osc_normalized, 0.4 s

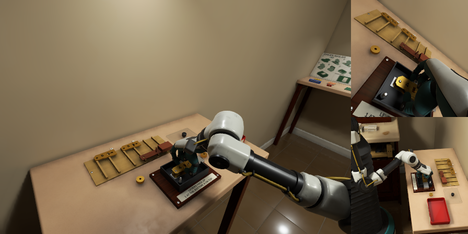R 405 -354 897, 1 5 -100, 91 -42 -1, 16, tips 17 25 107, 18 67 108, 7 45 62, -10 42 56, -22 41 51. Base. Camera 276 65 1313, 33 -82 -47, -90 -42 9

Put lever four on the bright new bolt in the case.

[0.015, -0.003, 0.087, 0.000, 0.000, 0.000, 0.49, -0.011, -0.032, -0.005, -0.006, 0.049, -0.005, 0.000, -0.006, 0.044, 0.003, -0.016, 0.016, -0.004, -0.001, 0.021, 0.000, 0.000, 0.000]
